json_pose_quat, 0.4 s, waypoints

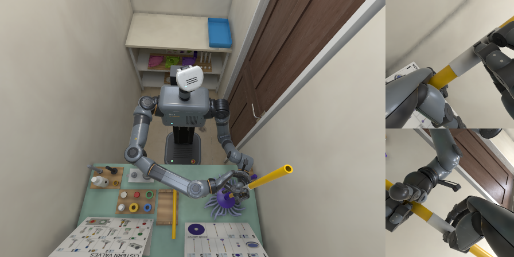R 531 283 1321, 41 91 6, -91 41 1, 16, tips 16 35 122, 25 67 124, 6 68 124, -14 67 121. L 580 243 1216, 57 -82 0, -82 -57 -1, 26, tips 18 2 125, 25 -42 63, 6 -40 65, -13 -40 62. Base. Camera 616 6 2051, -44 5 -90, -1 100 6
{"right": {"position": [0.531, 0.283, 1.321], "rotation": [0.611, -0.367, 0.577, 0.398], "gripper": 0.016, "thumb": [0.016, 0.035, 0.122], "index": [0.025, 0.067, 0.124], "middle": [0.006, 0.068, 0.124], "ring": [-0.014, 0.067, 0.121]}, "left": {"position": [0.580, 0.243, 1.216], "rotation": [0.326, 0.626, -0.331, 0.627], "gripper": 0.026, "thumb": [0.018, 0.002, 0.125], "index": [0.025, -0.042, 0.063], "middle": [0.006, -0.040, 0.065], "ring": [-0.013, -0.040, 0.062]}, "base": [0.000, 0.000, 0.000]}

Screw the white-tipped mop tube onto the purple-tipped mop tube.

{"right": {"position": [0.529, 0.283, 1.321], "rotation": [0.651, -0.297, 0.616, 0.331], "gripper": 0.001, "thumb": [0.025, 0.081, 0.091], "index": [0.023, 0.040, 0.112], "middle": [0.006, 0.053, 0.118], "ring": [-0.013, 0.059, 0.119]}, "left": {"position": [0.580, 0.243, 1.215], "rotation": [0.325, 0.625, -0.329, 0.629], "index": [0.025, -0.042, 0.065], "ring": [-0.013, -0.042, 0.059]}}
